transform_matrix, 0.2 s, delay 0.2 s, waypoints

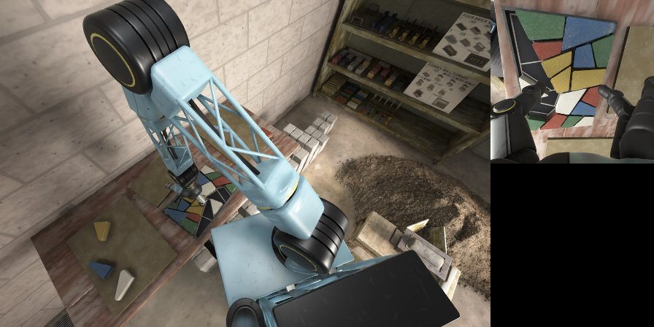R 439 308 111, 10 10 -99, 78 61 14, 99, tips 0 -62 176, 30 124 157, 0 60 178, -30 124 157. Base. Camera 5 182 1024, 49 -17 -85, -32 -95 0
matrix: -0.616 0.781 0.102 0.439 0.788 0.609 0.097 0.308 0.013 0.140 -0.990 0.111; gripper: 0.099; thumb: 0.000 -0.062 0.176; index: 0.030 0.124 0.157; middle: 0.000 0.060 0.178; ring: -0.030 0.124 0.157
base: 0.000 0.000 0.000

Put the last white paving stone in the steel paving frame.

matrix: -0.901 0.433 0.032 0.367 0.434 0.896 0.099 0.402 0.014 0.103 -0.995 0.110; gripper: 0.116; thumb: 0.000 -0.070 0.176; index: 0.030 0.124 0.158; middle: 0.000 0.069 0.178
